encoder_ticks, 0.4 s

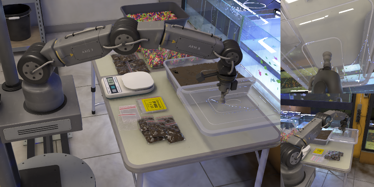R joints 20 63 3 41 -3 76 -18, 681 -217 119, 0 0 -100, 0 100 0, 0. Torso joints 283. Base. Camera 118 -1134 850, 22 80 -56, 96 -26 1
2280,2767,2083,2517,2016,2910,1839,0,283,0,0,2048

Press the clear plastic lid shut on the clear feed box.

2192,2716,2084,2597,2016,2879,1932,0,283,0,0,2048
